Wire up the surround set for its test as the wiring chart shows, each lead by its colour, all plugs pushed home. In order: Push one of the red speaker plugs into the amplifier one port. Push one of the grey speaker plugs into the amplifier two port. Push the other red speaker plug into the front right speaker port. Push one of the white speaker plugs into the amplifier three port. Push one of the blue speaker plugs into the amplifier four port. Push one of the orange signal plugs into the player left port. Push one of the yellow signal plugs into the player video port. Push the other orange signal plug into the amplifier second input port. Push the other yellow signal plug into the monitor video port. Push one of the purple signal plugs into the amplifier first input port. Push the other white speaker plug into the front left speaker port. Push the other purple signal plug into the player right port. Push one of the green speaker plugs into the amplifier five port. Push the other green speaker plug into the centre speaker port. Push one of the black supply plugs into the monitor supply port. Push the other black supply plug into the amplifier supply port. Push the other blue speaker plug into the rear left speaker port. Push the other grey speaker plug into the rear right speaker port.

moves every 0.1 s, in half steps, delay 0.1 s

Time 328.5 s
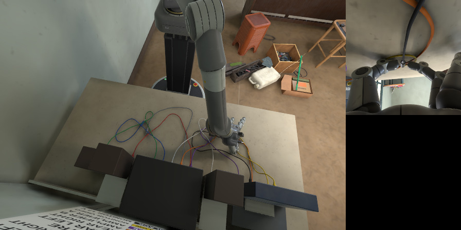C564 R589713309558581498521488597018t500478658i530625657m500519660r470625657e524575361

R497506503t500504500m500495500
Rm500495500
Rt500504500m500495500
Rt500504500m500495500
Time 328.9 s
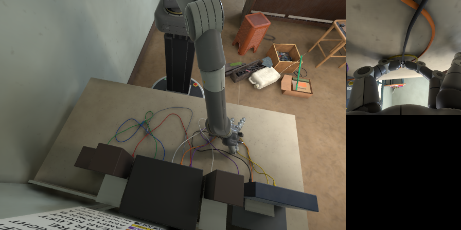C564 R589713309558581497521489597009t500481658i530625657m500513660r470625657e524575361

Rt500504500m500495500
Rt500500499m500499499
Rt500504498i500498502m500494497r500498502
Ri500497503r500497503
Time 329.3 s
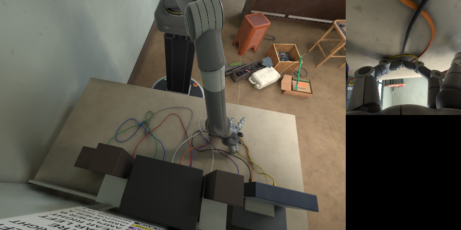C564 R589713309558581497521489597006t500482658i530625657m500511660r470625657e524575361

Ri500496503
Ri500497503m500494497r500497503
R499504504t500505498i500497502m500493496r500497502
R499500504i500495504r500497502
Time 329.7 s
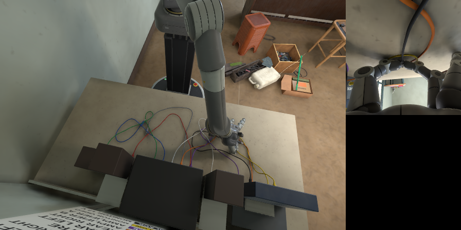C564 R589714309558581497521488597005t500482658i530621660m500511660r470621660e524575361

R499492504t500506497m500492495r500498501
R500484502i500494505m500491495r500501499
R500470500t500507497i500494504m500490495r500502498
R500458500i500494504m500489494r500501499
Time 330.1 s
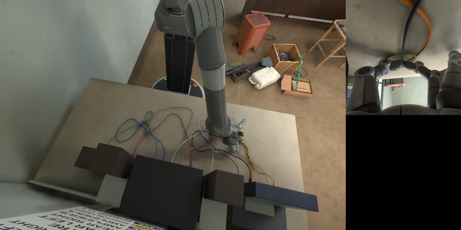C564 R589711310558581497521488597005t500483658i530615665m500511660r470613667e524574361

R502450500i500493504r500499501
R502450500t500507496i500492505r500499501
R500464500i500492505r500499501
R498480500i500492505
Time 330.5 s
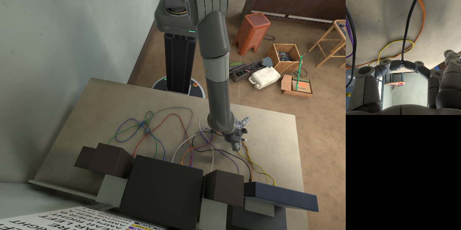C564 R589701310558581497521488597004t500483658i530606670m500511661r470610669e524565364

R500492500i500493504r500498501
hold
hold
Ri500497501r500497502
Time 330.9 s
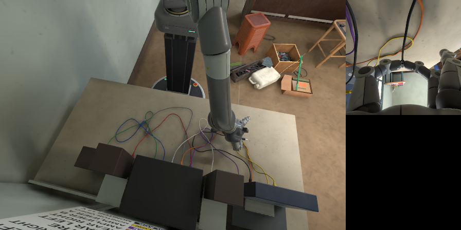C564 R589699310558581497521488597004t500483658i530599675m500511661r470608670e524563364

R498498500r500495503
R492494500500504500500
R480488499500510500500i500498501r500498501
R457478498502522499500r500498501
R433468496502534499500
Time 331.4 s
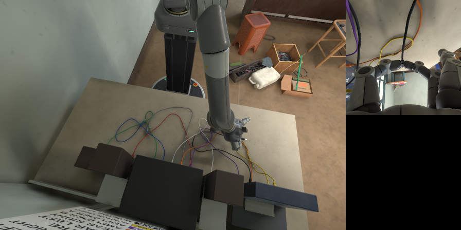C564 R587698309558581495525488596004t500483658i530596676m500511661r470603673e523561365

R409460495502546499500t500508496m500488493r500498501
R398460496502552499500t500509495m500485491
R406470496502546499500t500510494m500483490r500498501e408460523
R423478496502538499500t500512493m500481488e417476519
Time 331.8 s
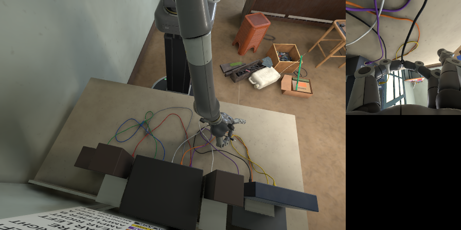C564 R569690308554581478555486583004t500483658i530595677m500511661r470602674e507550369

R433482496502534499500t500514492m500479486e429482520
R436486499502532500500t500514491m500477484r500499500e462478520
R442490501502530500500e510470517
R447490498502530499500r500498501e540466514
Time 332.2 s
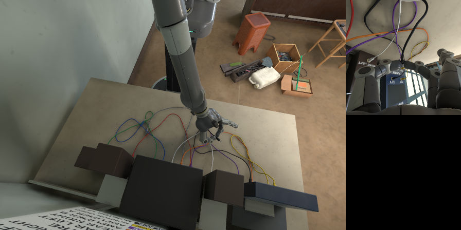C564 R552686307547581465575484564004t500483658i530595677m500511661r470600674e493544373

R446490495500530498500r500497501e540470514
R428488493500538498500e531472518
R403488493502550499500e526472519
R393490493502556499500r500498501e525476516
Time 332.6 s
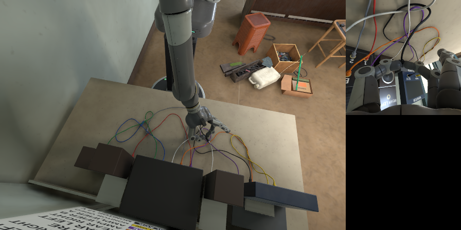C564 R538684306538581455589482543004t500483658i530595677m500511661r470597676e500538377

R391494493500558498500e526484510
R396502490500556500500e524496502
R401510485500552500500e520504494
R419514477500540500500
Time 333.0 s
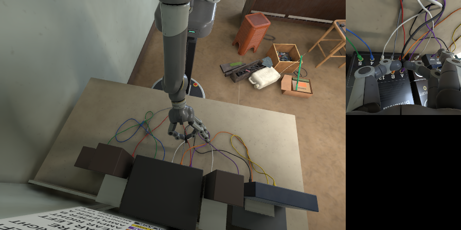C564 R514682304518581444598480502004t500483658i530595677m500511661r470595676e504534379

R442516466500528500500
R465516459500516500500
R481514459
R491508469m500478485
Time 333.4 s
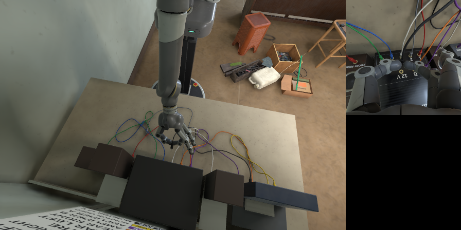C564 R500686297506581442596479480004t500483658i530595677m500511661r470595676e504539376

R496502483t500511493i500498500m500483489r500498501
R500500492t500507496i500497501m500488493r500497501
Ri500499500m500489493r500498500
hold
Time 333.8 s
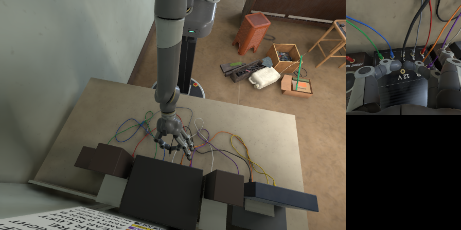C564 R499687292505581442596479479004t500483658i530593677m500511661r470594677e502541374

Ri500501499r500502499
R500500500500502500500
hold
R500500500
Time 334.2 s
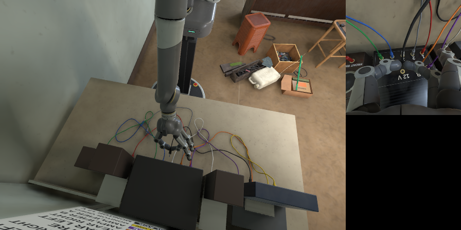C564 R499687292505581441595479479004t500483658i530593676m500511661r470594676e503541374

Ri500503499r500504498
Ri500513494r500513493
Ri500514493r500513493
Ri500513493r500513492
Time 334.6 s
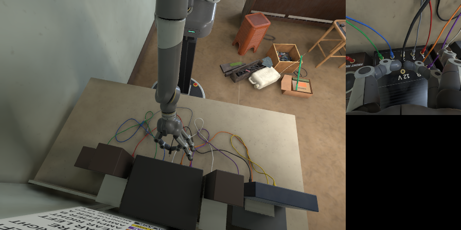C564 R499687292505581442595479478004t500483658i530600673m500511661r470601673e503541374

Ri500513492r500513492
Ri500513491r500513491
Ri500512491r500511492
Ri500511491r500509493
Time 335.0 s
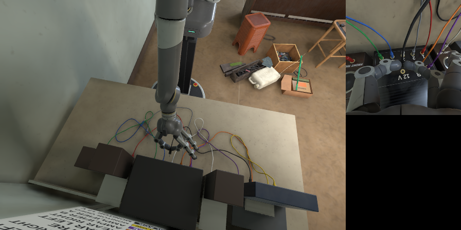C564 R499687292505581442595479478004t500483658i530616664m500511661r470617663e503541374

hold
hold
R499498494
R497498487
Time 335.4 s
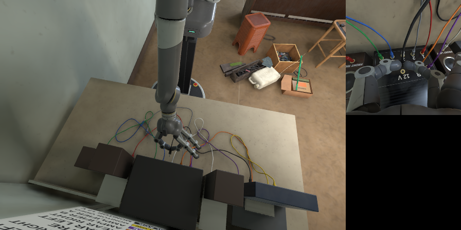C564 R499687292505581442595479478004t500483658i530625657m500511661r470624657e503541374

R494498474498500501500
R492498463498502501500
R494500466498502500500
R494498474
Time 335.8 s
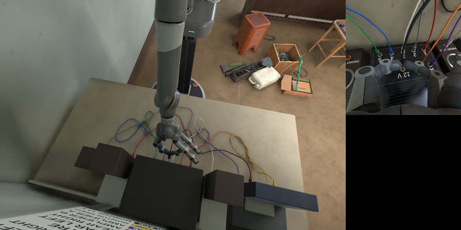C564 R498686286504580440595479478004t500483658i530625656m500511661r470624657e502543373

R496498483
R500500492
R501500496
hold
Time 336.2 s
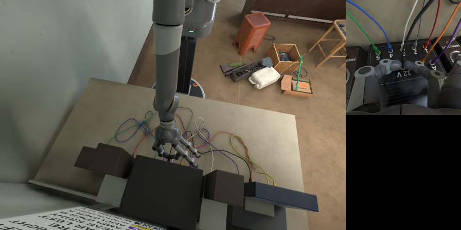C564 R497686283504580440595479478004t500483658i530625656m500511661r470624657e501545372

hold
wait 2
R499500498
R497500495
R497500493
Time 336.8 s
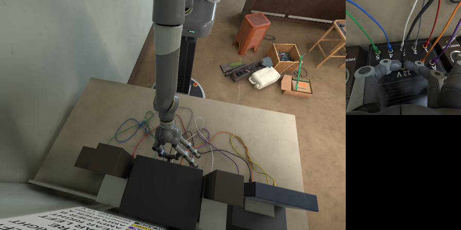C564 R497686282504580440595479478004t500483658i530625656m500511661r470624657e501545372

R498500491500498500500
R498500489500496500500
R497498487498496500500
R497498487
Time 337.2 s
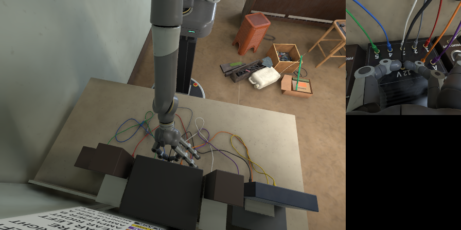C564 R497686281505580440596479479004t500483658i530625656m500511661r470624657e499546371

R496498489498498501500
hold
R499498494500498500500
hold
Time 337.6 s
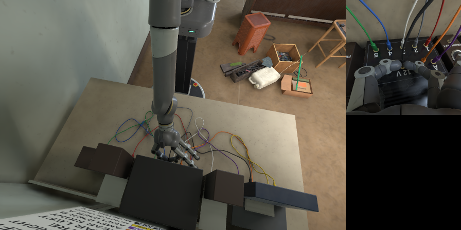C564 R497686279505580440596479481004t500483658i530625656m500511660r470624657e498546371

hold
hold
R499500498t500505497i500501499m500491495r500502499
R498500500t500502499m500497498r500501500
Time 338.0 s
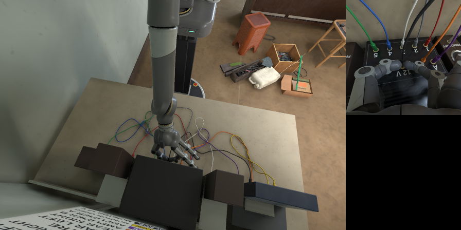C564 R497686279506580440596479482004t500483658i530625656m500511660r470624657e497546371

R498502501t500499500i500499500m500501500
R498502501498498500500t500497500i500499501m500502500r500499501
R500504502494496501500t500496500m500504500
R501506504489492502500t500495500m500504500
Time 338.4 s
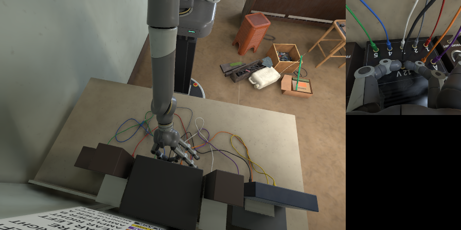C564 R496687279506579439596479483006t500483658i530624656m500512660r470625657e496547371

R503508505487490503500t500498500m500504500
R503508505485490503500
R501506504487490501500m500503500
R501504502489492502500t500501500m500501500
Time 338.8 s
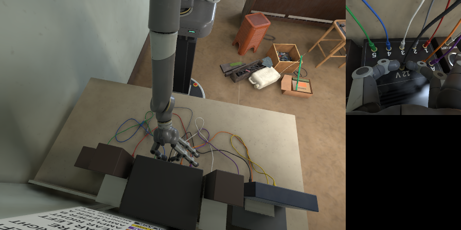C564 R497688280509574433597479491014t500479658i530625657m500516661r470625657e498549370

hold
hold
hold
hold
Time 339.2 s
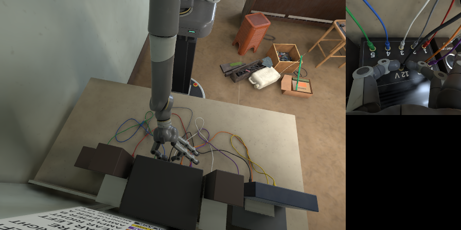C564 R497688280511570430598480495015t500480658i530625657m500518661r470625657e498550369

hold
Rt500505500m500494500
hold
Rt500505500
Rt500501500m500499500
